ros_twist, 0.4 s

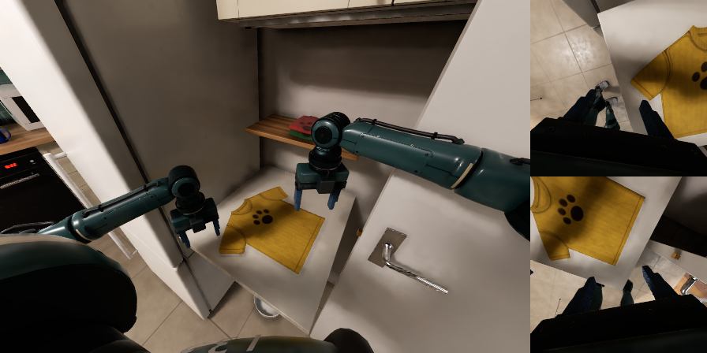R 480 40 1099, 0 0 -100, 43 -91 0, 81. L 344 329 982, 0 0 -100, 77 -64 0, 77. Base. Head 22 36. Camera 110 33 1444, 75 30 -59, 38 -93 0

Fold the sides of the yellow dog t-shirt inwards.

right_twist: {linear: {x: 0.001, y: 0.006, z: -0.097}, angular: {x: 0.00, y: -0.01, z: 0.52}}
right_gripper: {position: 0.073}
left_twist: {linear: {x: 0.099, y: -0.003, z: -0.029}, angular: {x: 0.00, y: 0.00, z: 0.33}}
left_gripper: {position: 0.068}
cmd_vel: {linear: {x: 0.000, y: 0.000}, angular: {z: 0.000}}
head: {pan: 0.00, tilt: 0.00}
